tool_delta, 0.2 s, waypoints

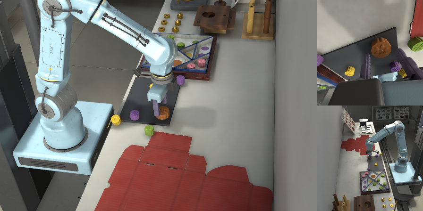R -34 895 1099, 0 100 1, -36 0 -93, 53. Camera 942, -4 64 77, 100 6 0

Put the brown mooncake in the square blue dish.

R502502514500501496500
